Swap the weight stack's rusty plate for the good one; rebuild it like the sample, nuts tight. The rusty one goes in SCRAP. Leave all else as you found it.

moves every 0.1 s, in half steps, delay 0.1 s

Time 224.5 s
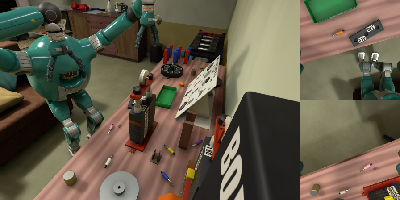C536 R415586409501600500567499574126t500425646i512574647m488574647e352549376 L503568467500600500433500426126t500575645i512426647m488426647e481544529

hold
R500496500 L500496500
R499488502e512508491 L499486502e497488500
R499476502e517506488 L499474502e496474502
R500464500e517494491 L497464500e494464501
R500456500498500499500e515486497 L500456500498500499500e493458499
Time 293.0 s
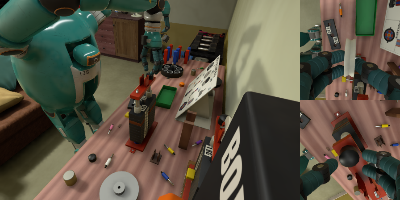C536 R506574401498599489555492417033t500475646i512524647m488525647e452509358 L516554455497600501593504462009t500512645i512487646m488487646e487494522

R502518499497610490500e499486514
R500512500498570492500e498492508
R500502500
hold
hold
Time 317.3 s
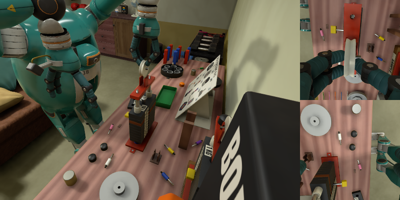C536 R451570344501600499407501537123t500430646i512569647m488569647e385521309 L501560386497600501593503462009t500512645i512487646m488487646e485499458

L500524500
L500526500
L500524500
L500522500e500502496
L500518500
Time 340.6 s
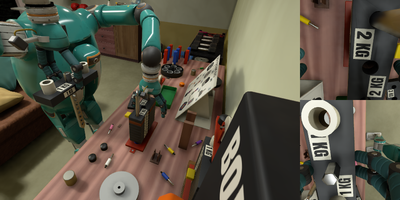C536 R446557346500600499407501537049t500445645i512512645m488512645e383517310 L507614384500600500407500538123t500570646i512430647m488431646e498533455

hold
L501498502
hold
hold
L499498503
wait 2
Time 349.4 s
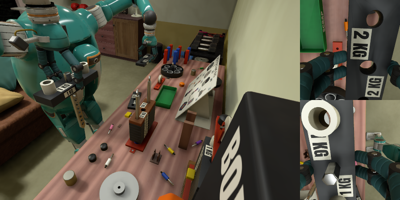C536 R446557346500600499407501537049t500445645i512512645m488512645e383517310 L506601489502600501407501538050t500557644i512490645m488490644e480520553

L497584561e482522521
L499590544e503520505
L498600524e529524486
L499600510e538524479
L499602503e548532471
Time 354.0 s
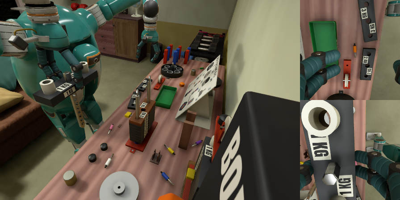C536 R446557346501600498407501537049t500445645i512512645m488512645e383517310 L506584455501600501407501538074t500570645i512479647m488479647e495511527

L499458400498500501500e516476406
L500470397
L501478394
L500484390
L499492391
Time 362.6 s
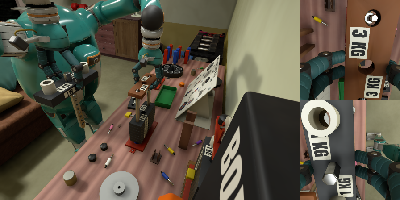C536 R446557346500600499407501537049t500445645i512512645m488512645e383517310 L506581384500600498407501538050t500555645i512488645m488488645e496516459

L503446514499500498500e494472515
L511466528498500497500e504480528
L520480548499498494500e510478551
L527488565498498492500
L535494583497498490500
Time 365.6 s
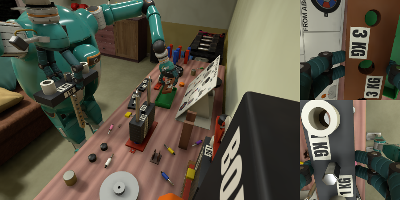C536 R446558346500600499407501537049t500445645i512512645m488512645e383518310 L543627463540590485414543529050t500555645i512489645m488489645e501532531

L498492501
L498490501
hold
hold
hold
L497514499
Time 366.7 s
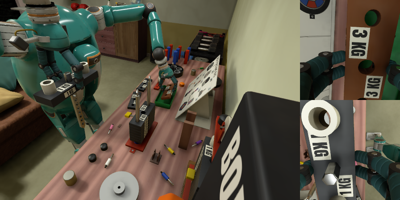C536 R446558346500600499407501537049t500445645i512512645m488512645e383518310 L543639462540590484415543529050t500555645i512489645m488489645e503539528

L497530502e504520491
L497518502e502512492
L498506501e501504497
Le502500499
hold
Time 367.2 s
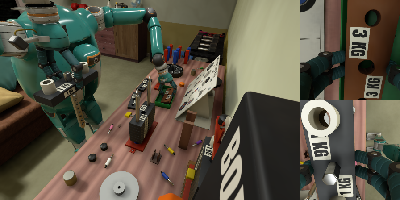C536 R446557346500600499407501537049t500445645i512512645m488512645e383517310 L543646462540590484415543529049t500555645i512488645m488488645e504545526

hold
Lt500489501i500502498m500502498
Lt500514498i500488499m500488499
Lt500516497i500489498m500489498
Lt500519496i500489498m500489498
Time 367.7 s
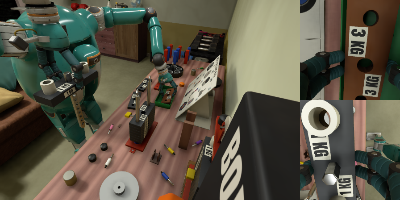C536 R446557346500600499407501537049t500445645i512512645m488512645e383518310 L543646462540590484415543529060t500560645i512483644m488483644e504545526

L497506504499500498500t500508499i500498501m500498501
Lt500502501i500503502m500503502
L496508505t500498503i500505502m500505502
Lt500497503i500504501m500504501
Lt500496503
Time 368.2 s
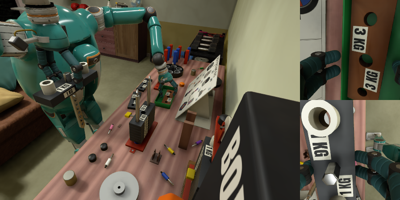C536 R445558346500600499407501537049t500445645i512512645m488512645e383518310 L543645462540590484415543529071t500567645i512480645m488480645e504544526

Lt500497501
Lt500497499m500501500
Lt500499497
L502506503t500500496
L502490503t500502496
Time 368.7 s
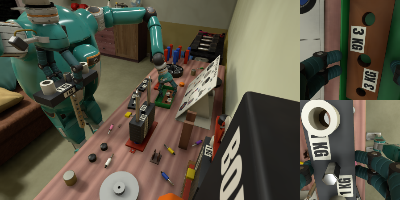C536 R446558346500600499407501537049t500445645i512512645m488512645e383518310 L543646462539590484414543529066t500565645i512482645m488482645e504544526

L500468504t500504498
L501438502t500503501e489456513
L498420501t500497503i500501501m500500501e485442515
L498406501t500493503
L494404501
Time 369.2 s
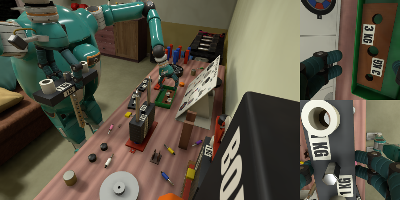C536 R445557346500600499407501537049t500445645i512512645m488512645e383517310 L543631462541590483415544529067t500566644i512482646m488482646e502536529

L485406497500500504500t500496501
L470418496502498508500
L455434493503496510500
L440450490502494512500
L422468488503494514500e494476497
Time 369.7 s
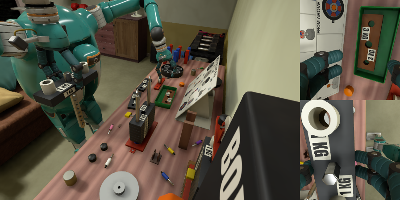C536 R446557346500600499407501537049t500445645i512512645m488512645e383517310 L535610461536592485412539528062t500561645i512482646m488482646e496524534

L408482487504494516500e498476488
L397494484504494516500
L397500484504492516500
L400510485504492516500
L410518486504494516500
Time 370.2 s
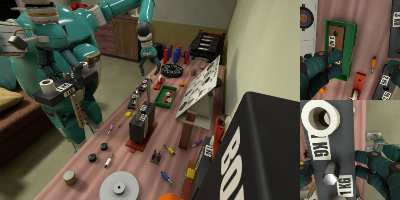C536 R445557346500600499407501537049t500445645i512512645m488512645e383517310 L509607457523597491406525523062t500561645i512482646m488482646e496519531

L422534488504494516500e522508458
L441550492504494516500e525518459
L460568495503494514500e527536458
L475582496505494513500
L487592498506494515500
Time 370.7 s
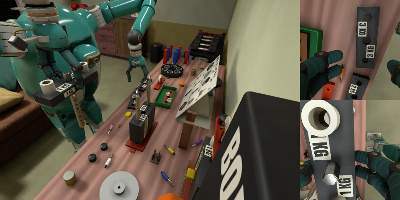C536 R446557346500600499407501537049t500445645i512512645m488512645e383517310 L492620454510599496402511518062t500561645i512482646m488482646e503523520

L497590499503494514500
L500572500503494510500
L498550501502496508500
L498526501
L501508502
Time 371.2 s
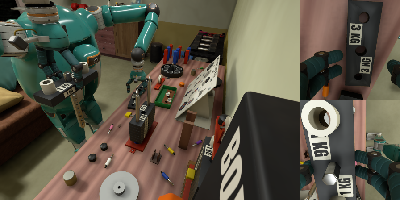C536 R446557346500600499407501537049t500445645i512512645m488512645e383517310 L491639454500600500401500513062t500561645i512482646m488482646e508538513

hold
hold
Lt500506500i500496500m500497500
Lt500507500
Lt500507500
hold
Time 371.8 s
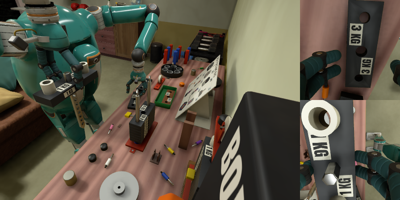C536 R446557346500600499407501537049t500445645i512512645m488512645e383517310 L491640454500600500401500514070t500567645i512479646m488480646e508538513

hold
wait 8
L498516501
L498534501
L500544500e505526484
L501548502500498500500
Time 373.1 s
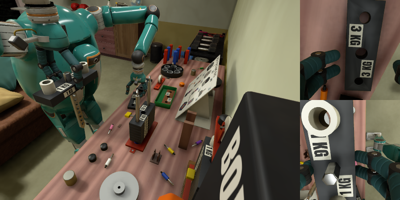C536 R446557346500600499407501537049t500445645i512512645m488512645e383517310 L491643454500600500401500514074t500569645i512479646m488479646e508541512

L501544502
L499536503
L498518501
hold
hold
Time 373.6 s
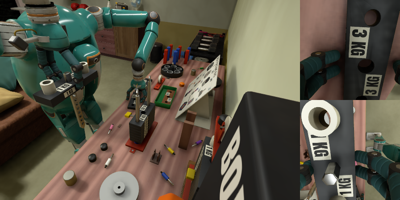C536 R446557346500600499407501537049t500445645i512512645m488512645e383517310 L491653454500600500401500513073t500569645i512479646m488479646e509548510

Lt500490501i500510501
L500500500t500479502i500520493m500506500
Lt500479501i500522491m500520493
Lt500481499i500516492m500521492
Lt500477498i500515492m500521490
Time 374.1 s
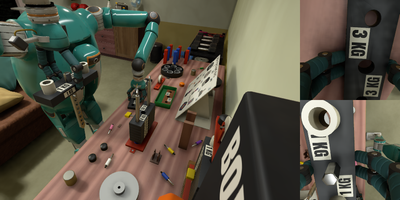C536 R446558346500600499407501537049t500445645i512512645m488512645e383517310 L491653454500600500401500513052t500556646i512488644m488488644e509548509

Lt500470498m500521489
Lt500464497
Lt500464497
hold
L500498500501500502500i500517492m500522488
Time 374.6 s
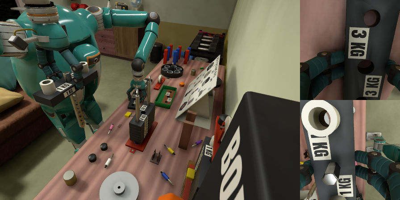C536 R446557346500600499407501537049t500445645i512512645m488512645e383517310 L491653454500600500401500513050t500554646i512487644m488487644e509548509

hold
hold
L501480502
L501458502
L500426500500502500500
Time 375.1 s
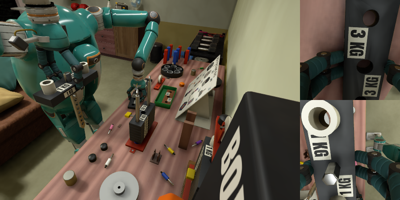C536 R446558346500600499407501537049t500445645i512512645m488512645e383517310 L491651454500600501401500513050t500553646i512486645m488486645e509547510

L497398499
L497384499500504500500e485420522
L497384499501506502500e481420524
L498388501501506502500e476428527
L500386500499504503500e471432530
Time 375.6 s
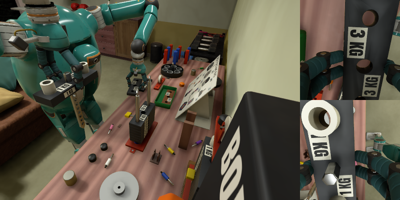C536 R446557346500600499407501537049t500445645i512512645m488512645e383518310 L491625454501600501401500516050t500552646i512486645m488486645e506530515

L498386501499504503500e468436529
L498388501501506502500e469442526
L500386500501506502500e469450522
L501388497501504502500e470452519
L502394487500504500500e476458506
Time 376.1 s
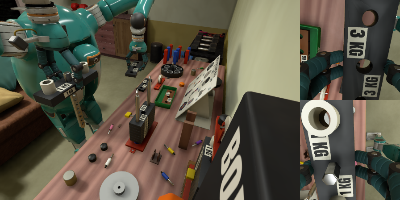C536 R446557346500600499407501537049t500445645i512512645m488512645e383517310 L491595454500600501402500521050t500552646i512486645m488486645e498514523

L504402475500506500500e485464490
L507418459501506502500e496468468
L511434446501504502500e503472448
L515452428501504502500e511480430
L518464410498506501500e514486414
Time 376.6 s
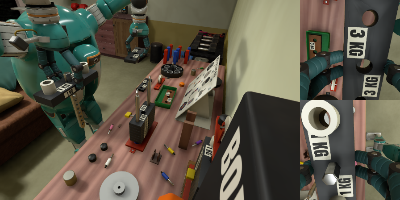C536 R446557346500600499407501537049t500445645i512512645m488512645e383518310 L493574444500600501403500525050t500552646i512486645m488486645e495504519

L521482401500506500500e517496403
L520494397500504500500e515504395
L521494394498504501500e508506395
L519492395498506501500e500510397
L520494397e495516397
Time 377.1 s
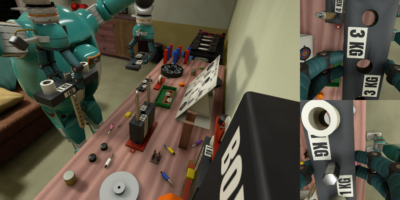C536 R446557346500600499407501537049t500445645i512512645m488512645e383518310 L499572416500600501405499530050t500552646i512486645m488486645e499504492

L520494397499504498500e488520397
L521498401500506500500e484526401
L519494411498506501500e479524409
L516500434498504501500e480522431
L511508457497504499500e488520454
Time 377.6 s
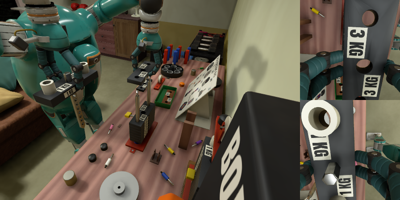C536 R446558346500600499407501537049t500445645i512512645m488512645e383517310 L505572389499600501406499535050t500552646i512486645m488486645e495510465

L506514478499504498500e495516475
L502518492e500514488
L500508500e501506497
Le498498501
hold
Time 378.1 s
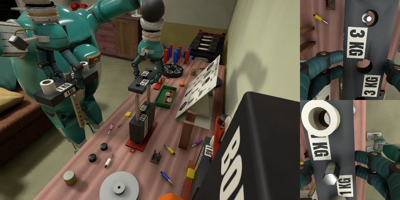C536 R446557346501600499407501537049t500445645i512512645m488512645e383517310 L506576384500600501407500537050t500552646i512486645m488486645e494514458

hold
L497498504497502502500
L496500505496502500500
L496508505
L497516502498500501500
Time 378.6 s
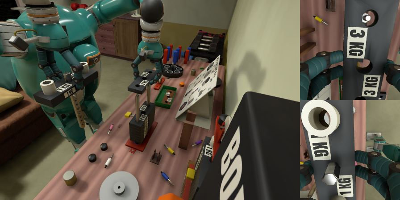C536 R446558346500600499407501537049t500445645i512512645m488512645e383517310 L506578385501600499408501538050t500552646i512486645m488486645e495514459

L497522502
L498520501
L499510503
hold
L497492502
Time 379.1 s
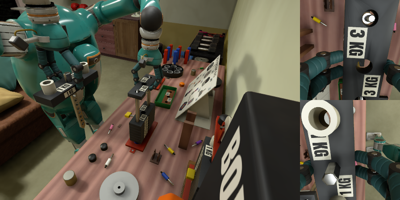C536 R446558346500600499407501537049t500445645i512512645m488512645e383517310 L506584385500600498408501538050t500552646i512486645m488486645e496517460

hold
hold
L499500503
L499506503
L499512503
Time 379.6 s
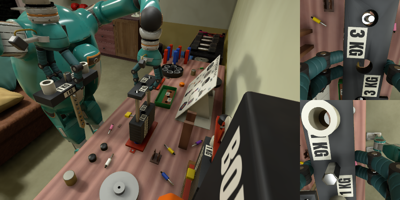C536 R446557346500600499407501537049t500445645i512512645m488512645e383517310 L506584385500600498408501538050t500552646i512486645m488486645e496517460

L497512502
L497518502
L498522501e503508496
L498526501e503510496
L497526504e503512496
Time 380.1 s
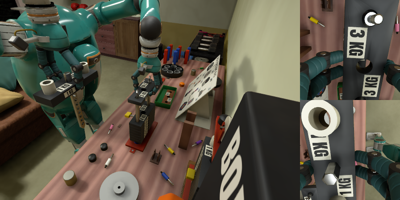C536 R446558346500600499407501537049t500445645i512512645m488512645e383517310 L505591385500600498408501538050t500552646i512486645m488486645e497520459

L497524504e503514498
L499524503e503514496
L499526503e503516496
L498526501e503514496
L497526502e503514496
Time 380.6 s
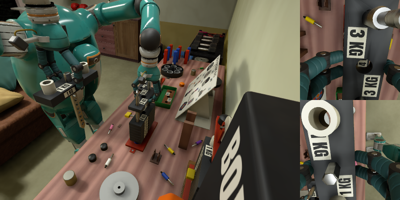C536 R446557346500600499407501537049t500445645i512512645m488512645e383517310 L505600385500600498408501538050t500552646i512486645m488486645e498524459

L497526502e503516496
L498524501e503514496
L499526503e502516495
L499526503e503518496
L498522501e500514496
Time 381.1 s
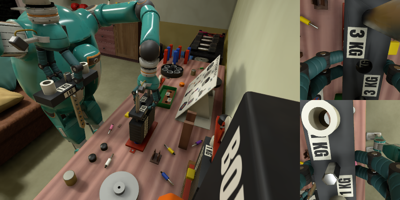C536 R446558346500600499407501537049t500445645i512512645m488512645e383517310 L505609385500600498408501538050t500552646i512485645m488486645e499529457

L497524502e502516495
L497522502e502514495
L499518503e501512497
L499510503e501508497
L499502503e499504498
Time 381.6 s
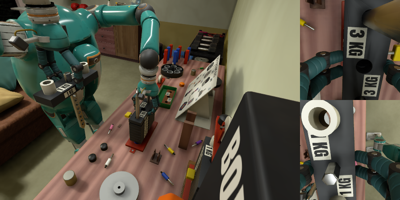C536 R446557346500600499407501537049t500445645i512512645m488512645e383517310 L505617385500600498408501538050t500552646i512485645m488486645e499533456

Le499500498
hold
hold
Lt500490501i500497499m500502498
Lt500511500i500487499m500487499
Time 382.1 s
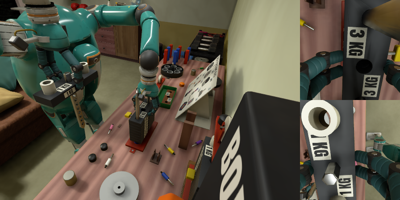C536 R446558346500600499407501537049t500445645i512512645m488512645e383517310 L505617385500600498408501538050t500552646i512485645m488486645e499534456

Lt500512500
Lt500515498i500488499m500488498
L499508503t500512498i500499501m500498501
L498508501500498500500t500509499i500504502m500504502
Lt500503500i500507502m500506503
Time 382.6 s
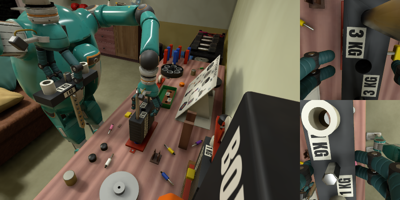C536 R446558346500600499407501537049t500445645i512512645m488512645e383517310 L505618385500600498407501538079t500568645i512473645m488473644e499534456

L498498501500500500500
L499498503
hold
Lm500501500
hold
L498496501
L498480501
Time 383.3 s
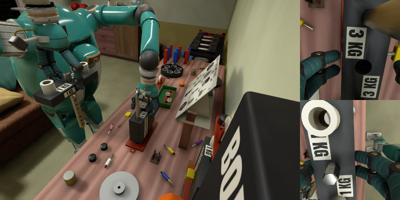C536 R446558346500600499407501537049t500445645i512512645m488512645e383517310 L505618385500600498407500538074t500570645i512479646m488479646e499534456

L500458500
L501432502
L499410503
L498396501
L500394500e486442508
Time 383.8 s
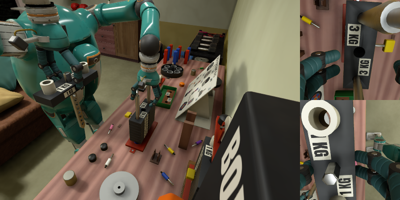C536 R446557346500600499407501537049t500445645i512512645m488512645e383517310 L505601385500600498407501538074t500570645i512479646m488479646e498527458

L500396500
L499402503
L499424507
L499448514
L500470530
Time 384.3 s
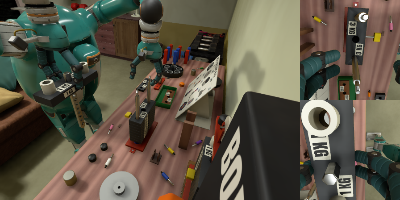C536 R446557346500600499407501537049t500445645i512512645m488512645e383517310 L505577386500600498407501537074t500570645i512479646m488479646e495514460

L500484548
L500492573
L500496594e518476590
L501498605e514478600
L500498607e509484603
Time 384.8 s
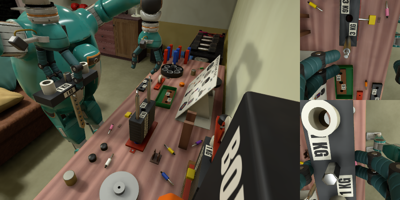C536 R446557346500600499407501537049t500445645i512512645m488512645e383517310 L505574404500600498407501537074t500570645i512479646m488479646e499509476

L500502610
L500504610
L500512607503500501500
L499518606e489506595
L501530605e484510594
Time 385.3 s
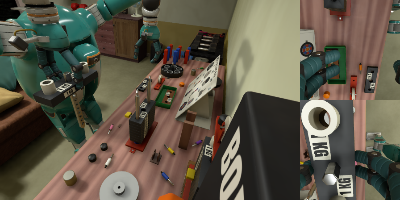C536 R446557346500600499407501537049t500445645i512512645m488512645e383517310 L505576433500600498407501537074t500570645i512479646m488479646e500507505

L500536603e481518593
L499542601e476522592
L499546601
L500544598502500499500
L500548598
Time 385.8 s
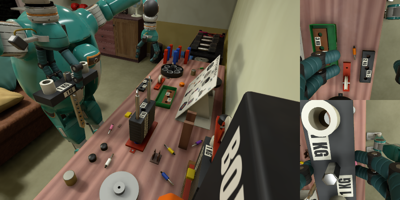C536 R446557346501600499407501537049t500445645i512512645m488512645e383517310 L505586460500600498407500537074t500570645i512479646m488479646e493512531

L500546598
L502546598
L501552596
L500560590
L500572578
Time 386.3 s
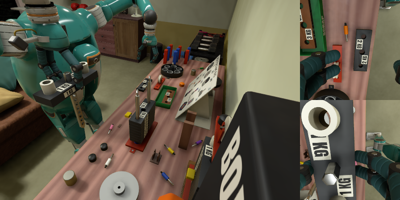C536 R446557346500600499407501537049t500445645i512512645m488512645e383517310 L505600487500600499407500537074t500570645i512479646m488479646e480520552

L500582566
L500592553502500499500
L500600537e518516495
L500600521
L501592511
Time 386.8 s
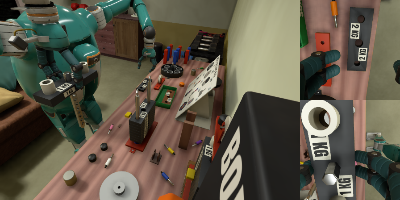C536 R445557346500600499407501537049t500445645i512512645m488512645e383517310 L505625501500600500407500538074t500570645i512479646m488479646e476526558

L498576505
L498550501
L500524500
hold
hold
